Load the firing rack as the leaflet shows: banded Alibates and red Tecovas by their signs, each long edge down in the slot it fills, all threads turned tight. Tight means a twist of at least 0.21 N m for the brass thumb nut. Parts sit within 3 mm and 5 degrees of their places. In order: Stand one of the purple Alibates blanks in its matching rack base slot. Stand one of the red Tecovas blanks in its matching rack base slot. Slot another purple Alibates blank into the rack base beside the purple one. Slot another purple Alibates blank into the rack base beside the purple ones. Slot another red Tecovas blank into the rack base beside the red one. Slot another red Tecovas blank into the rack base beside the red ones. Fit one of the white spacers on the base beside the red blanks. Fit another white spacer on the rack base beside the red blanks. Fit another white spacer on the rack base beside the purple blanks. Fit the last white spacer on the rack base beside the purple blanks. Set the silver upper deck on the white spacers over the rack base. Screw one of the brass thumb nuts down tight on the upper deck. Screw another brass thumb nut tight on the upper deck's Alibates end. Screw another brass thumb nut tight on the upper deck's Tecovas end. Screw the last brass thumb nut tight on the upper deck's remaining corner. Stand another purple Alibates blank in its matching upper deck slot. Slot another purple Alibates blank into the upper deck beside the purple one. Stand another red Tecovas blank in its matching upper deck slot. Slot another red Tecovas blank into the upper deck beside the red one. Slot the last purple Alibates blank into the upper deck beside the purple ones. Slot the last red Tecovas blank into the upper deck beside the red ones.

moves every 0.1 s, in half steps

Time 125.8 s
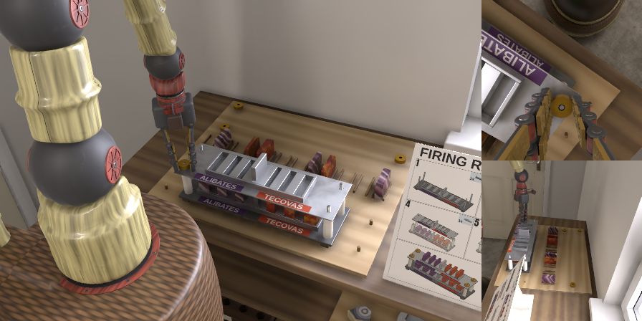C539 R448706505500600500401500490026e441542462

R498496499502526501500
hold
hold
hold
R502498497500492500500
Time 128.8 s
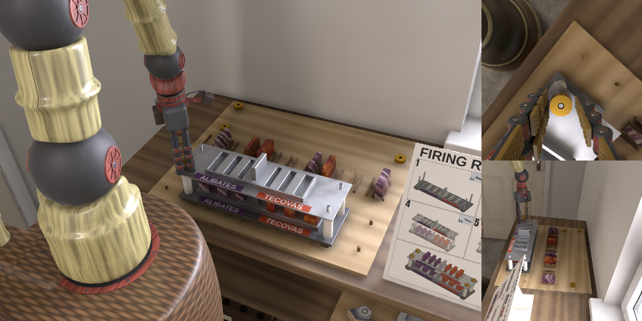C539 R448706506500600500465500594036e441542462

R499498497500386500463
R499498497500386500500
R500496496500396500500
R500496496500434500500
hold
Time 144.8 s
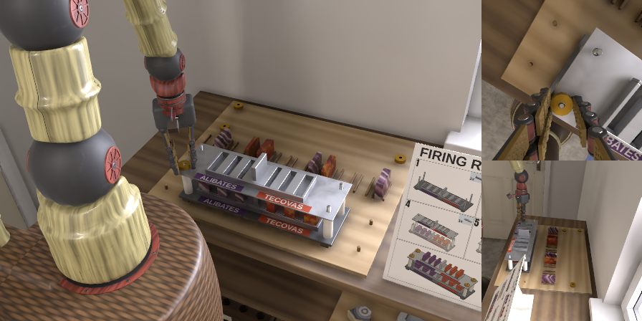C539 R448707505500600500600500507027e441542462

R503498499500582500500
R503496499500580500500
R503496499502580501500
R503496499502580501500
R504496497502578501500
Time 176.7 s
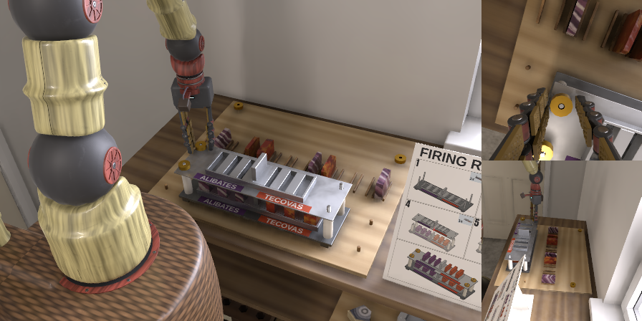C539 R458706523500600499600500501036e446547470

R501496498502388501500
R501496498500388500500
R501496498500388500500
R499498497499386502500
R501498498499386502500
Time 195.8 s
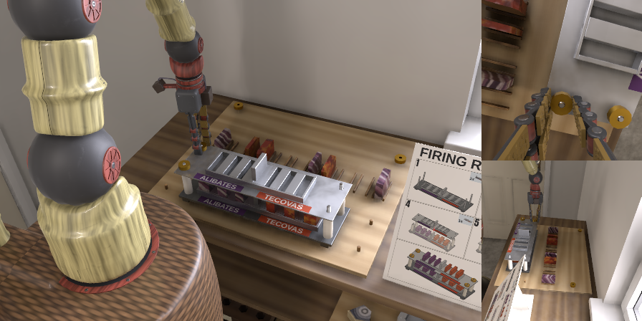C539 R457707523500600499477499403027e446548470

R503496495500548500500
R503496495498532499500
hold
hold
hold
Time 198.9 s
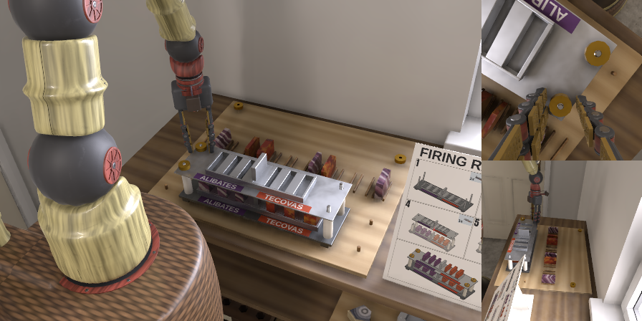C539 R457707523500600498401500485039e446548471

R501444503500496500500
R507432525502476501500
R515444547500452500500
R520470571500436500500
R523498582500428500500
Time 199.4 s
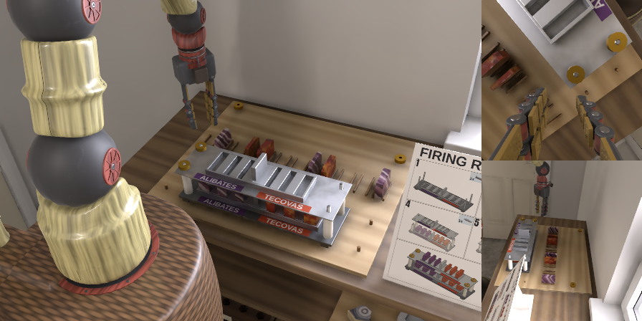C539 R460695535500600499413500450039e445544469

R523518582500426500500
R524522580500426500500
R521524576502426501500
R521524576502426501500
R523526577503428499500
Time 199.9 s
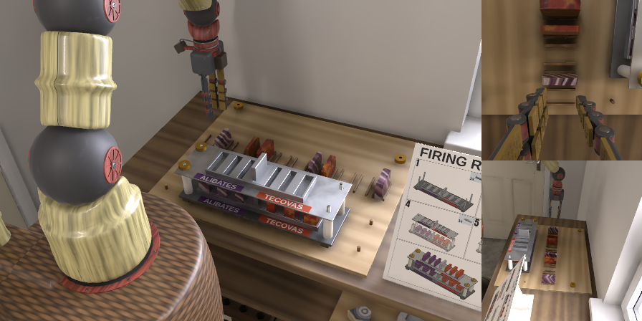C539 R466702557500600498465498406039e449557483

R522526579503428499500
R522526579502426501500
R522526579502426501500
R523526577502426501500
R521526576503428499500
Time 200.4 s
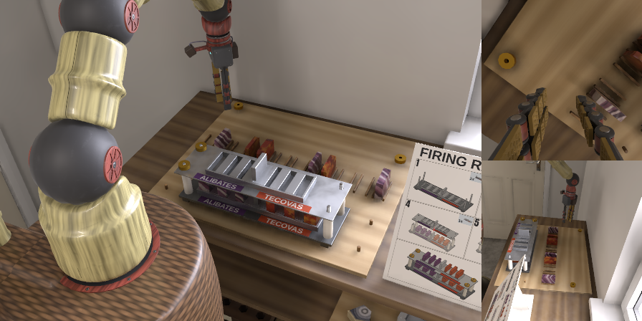C539 R472710579500600498531498405039e453575496

R520526578504428500500
R520528578503428502500
R522530575502430501500
R520534571503432499500
R516538557503446499500
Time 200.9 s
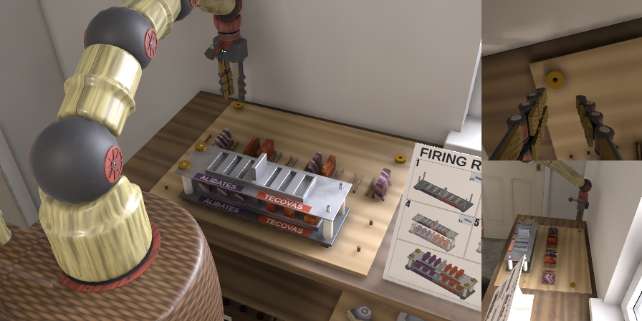C539 R477719600500600498582499442039e456601507

R511538538503462499500
R506524517503478499500
hold
hold
hold
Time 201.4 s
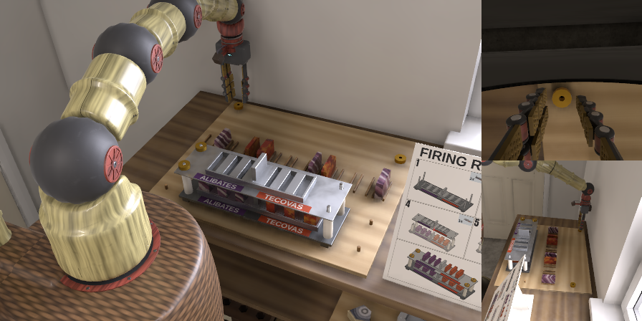C539 R479724604500600499589499454039e456614509

hold
hold
R500498496
hold
R499496493
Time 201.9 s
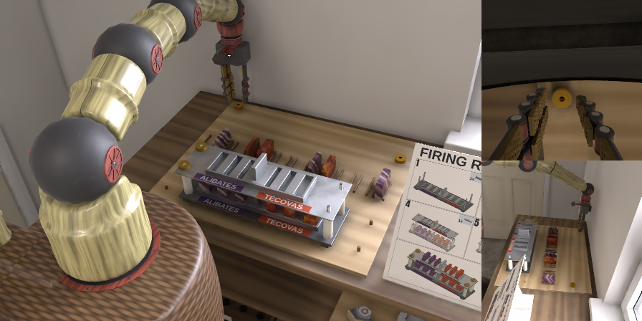C539 R479724604500600499589499454039e456614509

hold
hold
hold
R500510496
R500524496502500501500
R501530494
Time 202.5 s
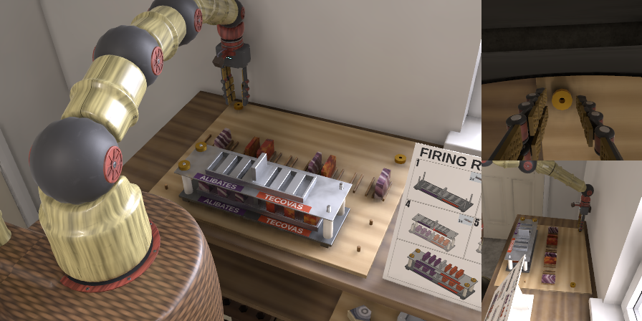C539 R478728604500600499589500454039e456616509

R502518497
R500510496
R498502495
hold
hold
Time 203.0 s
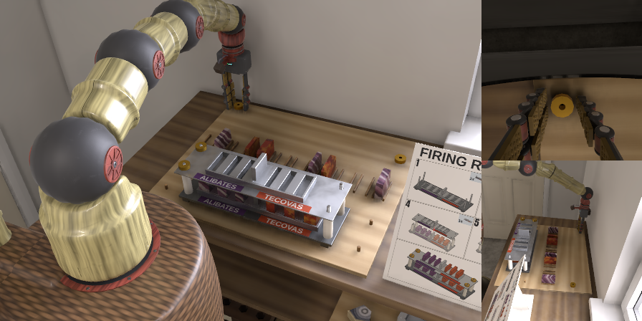C539 R479731604500600500589500454039e456620509

hold
R501496494500500500461
hold
hold
hold
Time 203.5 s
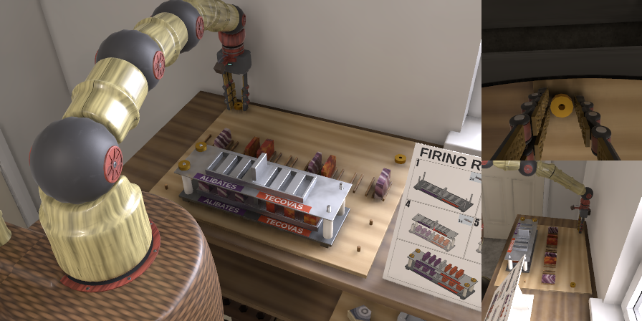C539 R479731604500600500589500454030e456620509

hold
hold
hold
hold
hold
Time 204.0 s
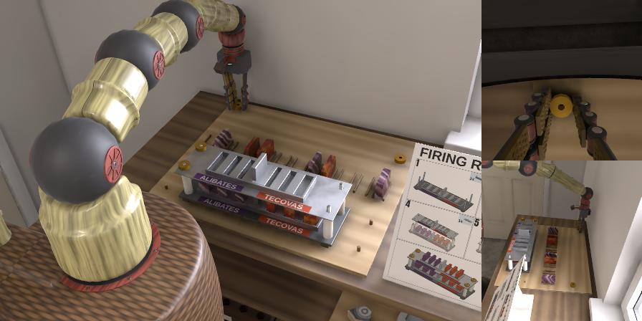C539 R479731604500600500589500454027e456620509

hold
R499466493
R502436488500498500500
R510412469500488500500
R519414442500476500500
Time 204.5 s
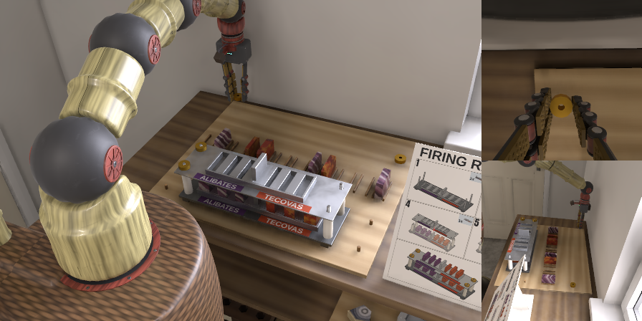C539 R480719600500600500591500459027e457607508

R528428422500466500500
R536446408497458501500
R538468400497454501500
R540478401498454499500
R537484397498452499500
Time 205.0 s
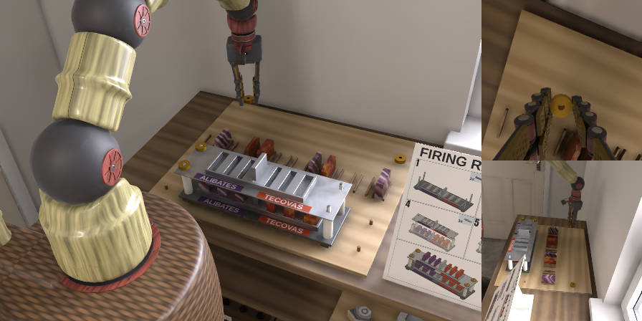C539 R489709576500600501600500498027e461578495

R538482395497452501500
R539482394497452501500
R540482396498452499500
R540484396498452499500
R540484396498454499500
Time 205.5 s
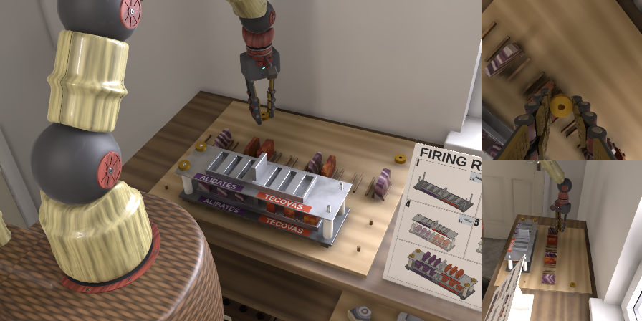C539 R499705548500600501591500541027e467562481

R538484395498454499500
R537484397498452499500
R539484398498452499500
R540484396497452501500
R540482396497452501500
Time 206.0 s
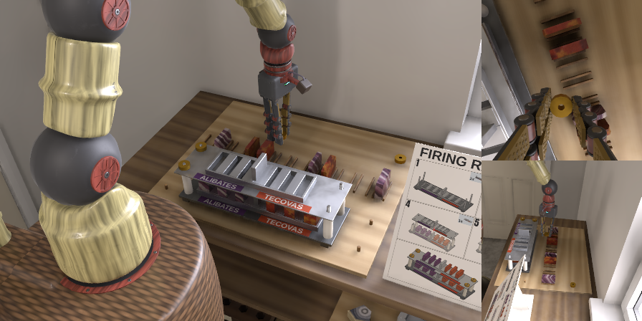C539 R509701521500600500565500576027e472551466

R540484396498454499500
R539484398500454500500
R537484397498452499500
R537484397498452499500
R537484397498452499500
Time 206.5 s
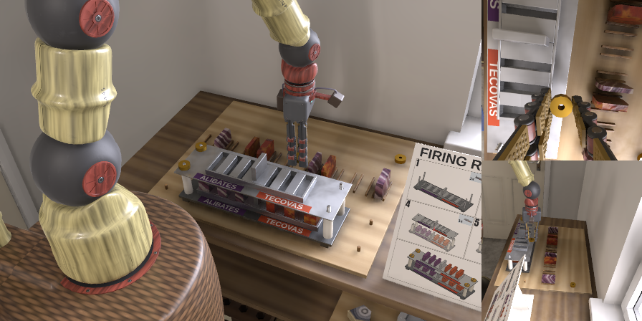C539 R520698494499600501526499596027e477544451

R539486398498452499500
R539488398498452499500
R537492397498452499500
R535502401498454499500
R531518421498464499500
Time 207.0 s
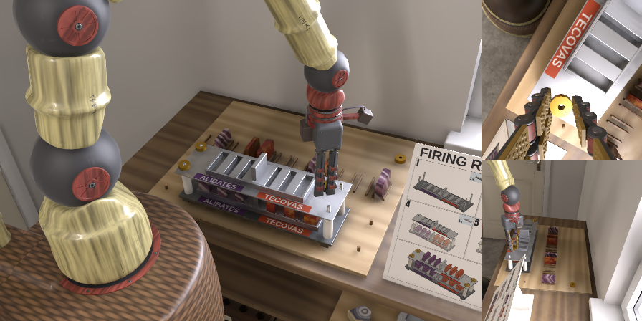C539 R530697467499600501484499599027e482540436

R519530446498476499500
R508522473498488499500
hold
hold
R497496501
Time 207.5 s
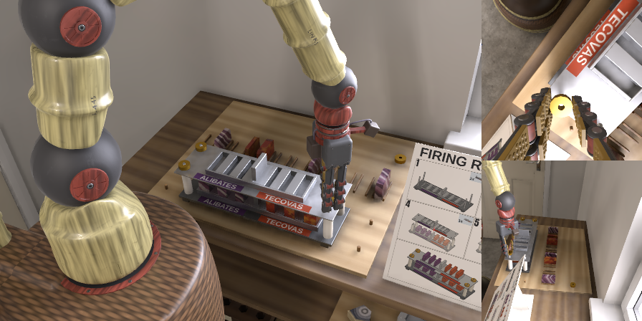C539 R531701462499600500476500597027e486542434

hold
R498498499499500497500
R497498501
R496500500
R496502500
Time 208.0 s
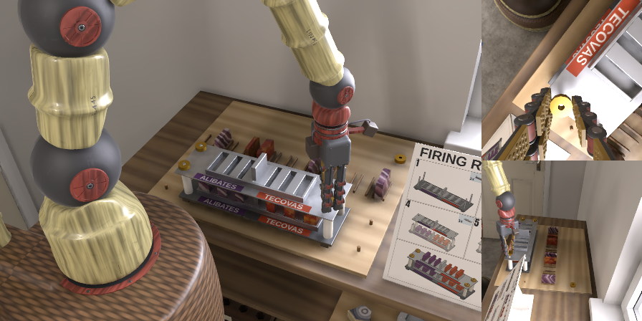C539 R531702462500600500476500597027e485542434

R498504499
R498504499
R498504499
R497504498
hold
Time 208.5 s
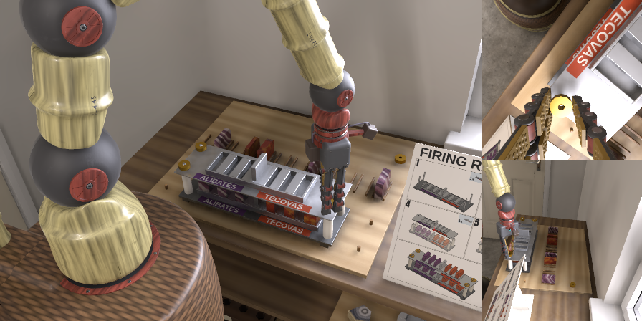C539 R531704462500600500476500597027e486543435

hold
hold
R498496499
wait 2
R498500499
R498506499
R498508499
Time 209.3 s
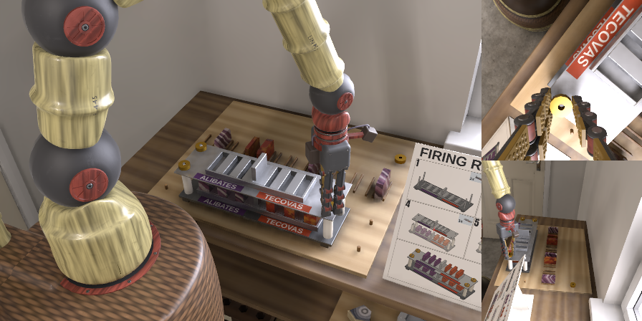C539 R531705463500600500476500597027e487544435

R498506499500508500500
R499502497500546500500
R501500498500586500500
R501500498500608500500
R501498498501612498500
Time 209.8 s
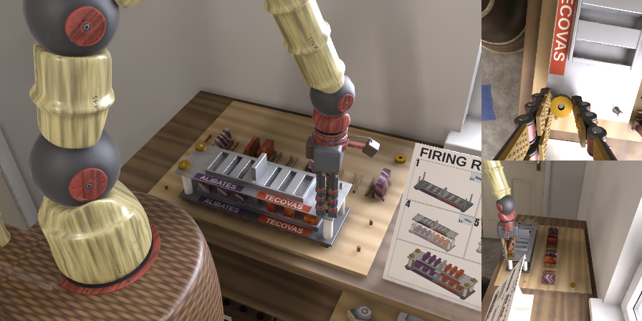C539 R531706463500600500537500593027e488545436

R501498498501612498500
R502498497500612500500
R500498496500614500500
R500498496501614498500
R500498496501612498500
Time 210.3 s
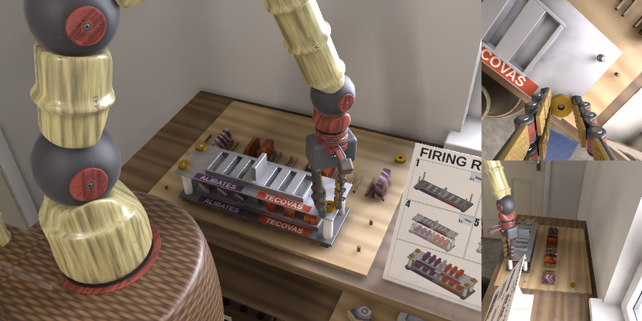C539 R532706463500600500599500516027e488545436

R500498496500612500500
R498498495500612500500
R498498495501614498500
R498498495500614500500
R497498496500612500500
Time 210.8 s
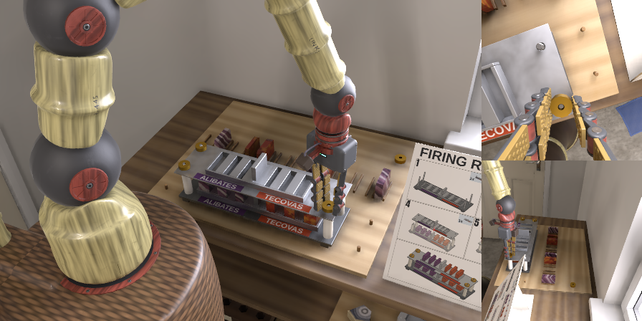C539 R532706462500600500565500424027e488545435

R497498496500612500500
R497498496500612500500
R497498496500612500500
R497498498501612498500
R497498498501612498500
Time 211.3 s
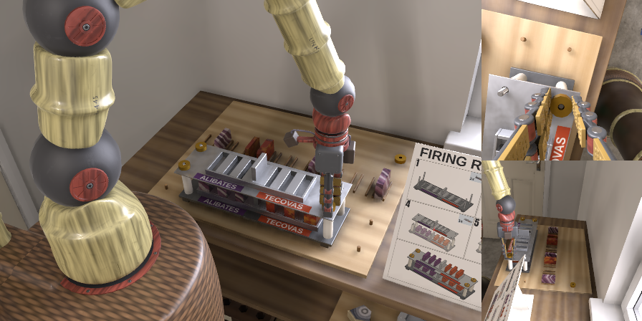C539 R532706462500600499468500405027e488545436

R497498498500612500500
R497498498502612501500
R497498498503612499500
R497498501501612498500
R497498501501610498500
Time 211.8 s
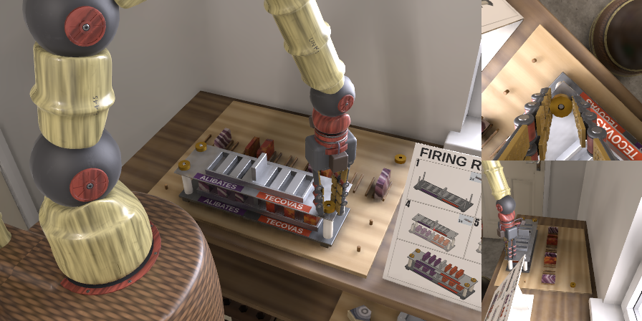C539 R531706462500600499402500479026e488545436

R497498501501610498500
R497498501501612498500
R500498500501612498500
R500498500501604498510
R500498500501566498500
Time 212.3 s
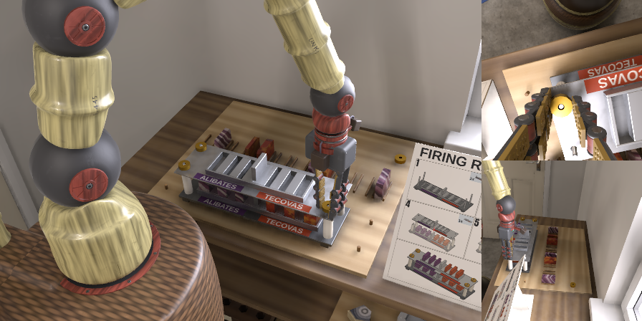C539 R531706462500600499427500568026e488545436

hold
R500498500501504498500
hold
hold
R497494498500492500500
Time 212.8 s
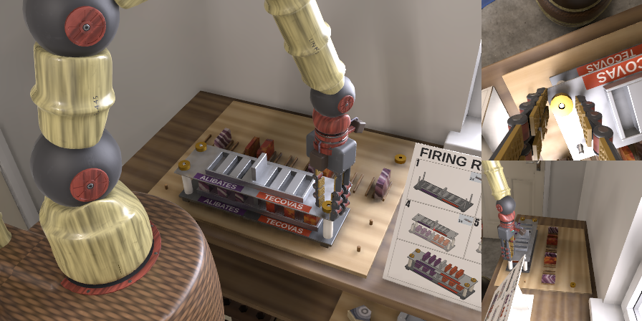C539 R532706463500600500430500571037e488546436

R497496498500454500500
R497496498498412499500
R497496498498390499500
R498496499500386500500
R498496499500388500500
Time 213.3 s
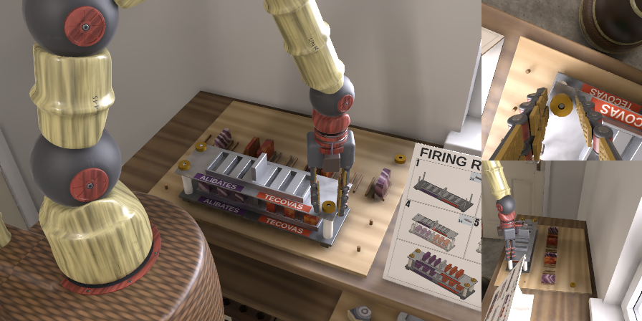C539 R532706462500600500400500495037e487545436

R498496499500388500500
R498496499500386500500
R499496497500386500500
R499496497498388499500
R498496499498388499500
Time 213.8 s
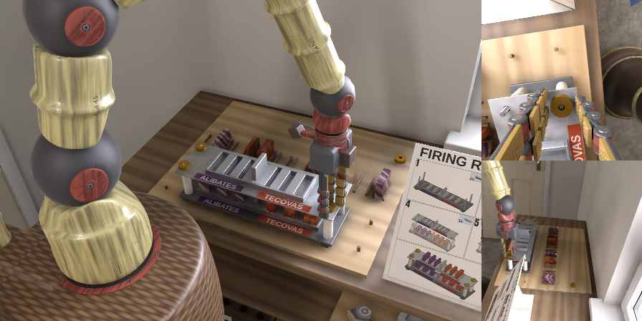C539 R532706462501600500454500411037e488545435

R497498498500388500500
R498498499500386500500
R498496499500386500500
R498496499498388499500
R498496499498388499500
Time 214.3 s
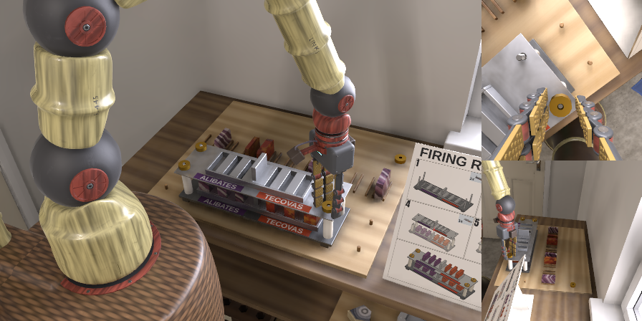C539 R532706462500600500553499416037e488545435

R498498499500386500500
R498496499500386500500
R498496499498388499500
R497496501498388499500
R497498501500388500500
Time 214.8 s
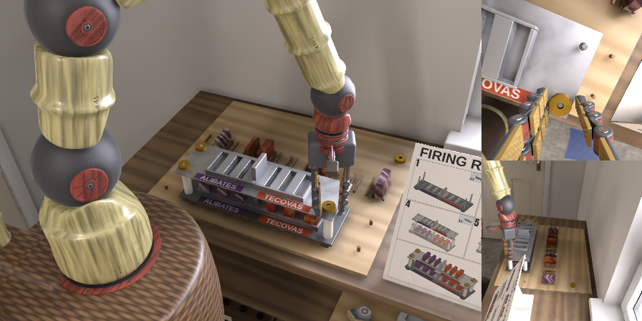C539 R532706462500600500600500504037e488545436

R497498501500386500500
R498496499500386500500
R497496501498388499500
R497496501498388499500
R496496500500386500500
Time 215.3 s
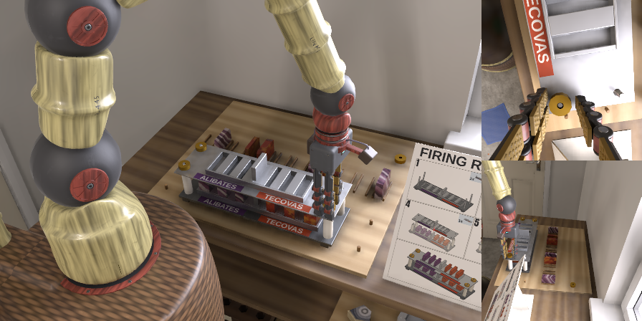C539 R532706463500600499547500588037e488545436

R497496498500386500463
R497498498500388500500
R497498498500396500500
R496496500500434500500
R497496501500474500500
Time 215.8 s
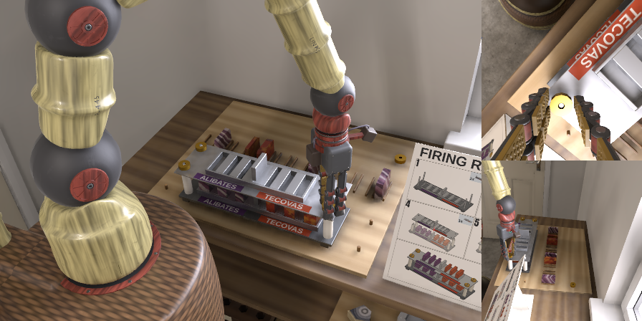C539 R532706463500600500468500595030e488545436

R498496499
hold
hold
hold
hold
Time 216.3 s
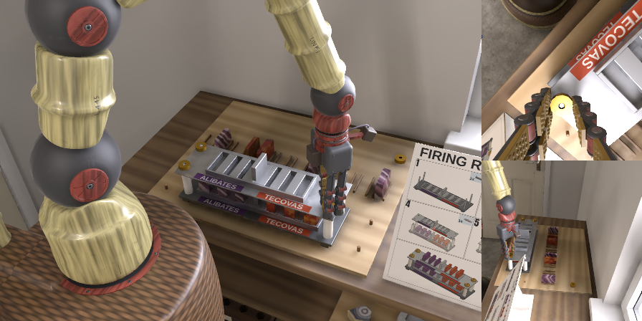C539 R532706462500600499467500594026e488545436

R497496501501548498500
R498496499501594498500
R500496500500612500500
R500496500500614500500
R500496500501614498500
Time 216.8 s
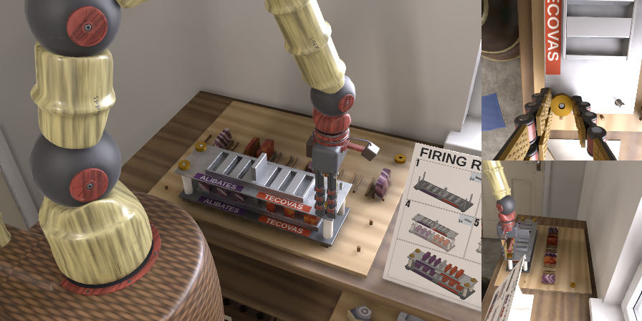C539 R532706462500600499550501587026e488545436

R500496500501614498500
R500496500501612498500
R500496500501612498500
R501496498501614498500
R501496498501614498500
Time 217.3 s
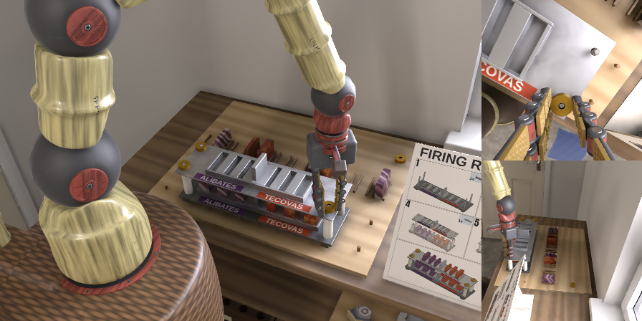C539 R532706462499600499600501501026e488545436

R501496498501614498500
R499496497501614498500
R499496497501614498500
R499496497501614498500
R499496497501614498500
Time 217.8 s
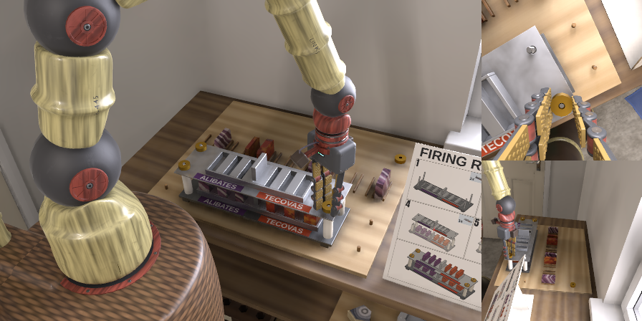C539 R531706462500600500551500414026e488545436

R499498497501612498500
R499498497499612497500
R497498496499614497500
R497498496501614498500
R497498496500614500500
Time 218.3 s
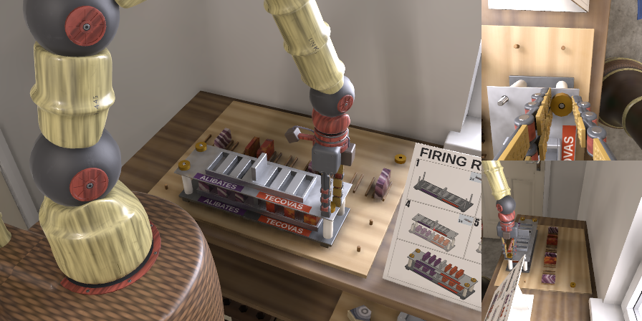C539 R531706463500600500451500413026e488545436

R497498496500614500500
R497498496501614498500
R497498498501612498500
R497498498501612498500
R497498498501614498500
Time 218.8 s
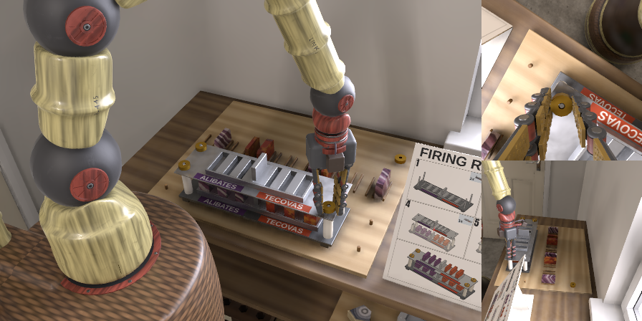C539 R532706463500600499400500498026e488545436

R497498498501614498500
R497498498501614498500
R497498498501606498510
R497498498500566500500
R497498498500524500500
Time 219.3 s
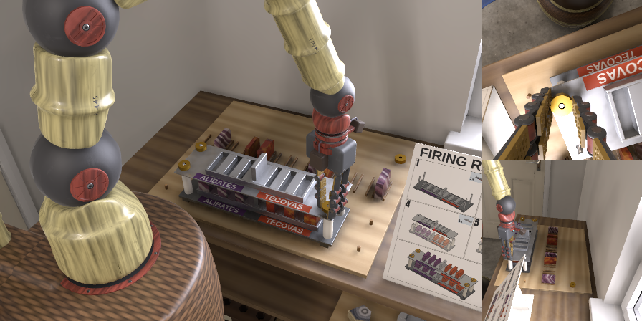C539 R532706463500600500430500572027e488546436

hold
R497496501
hold
R500496500500492500500
R498496499500454500500
